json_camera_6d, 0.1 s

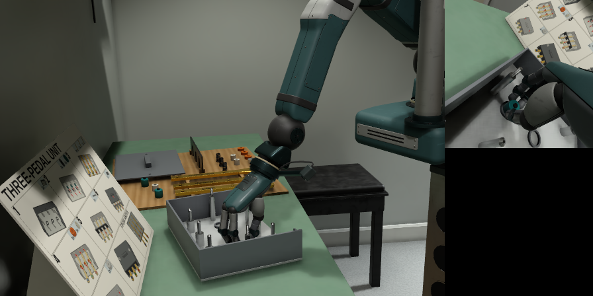R 43 187 996, 2 97 24, -88 14 -46, 12, tips 15 32 124, 24 60 125, 5 59 125. Base. Camera 1261, -4 -96 -27
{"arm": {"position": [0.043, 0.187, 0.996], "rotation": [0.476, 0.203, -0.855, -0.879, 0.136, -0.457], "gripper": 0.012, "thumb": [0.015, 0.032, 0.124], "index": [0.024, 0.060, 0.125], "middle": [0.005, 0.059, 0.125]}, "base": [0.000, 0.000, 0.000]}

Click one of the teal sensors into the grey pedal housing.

{"arm": {"position": [0.043, 0.191, 0.996], "rotation": [0.476, 0.205, -0.855, -0.879, 0.136, -0.457], "gripper": 0.000, "thumb": [0.018, 0.061, 0.113], "index": [0.021, 0.043, 0.118], "middle": [0.005, 0.045, 0.118]}, "base": [0.000, 0.000, 0.000]}
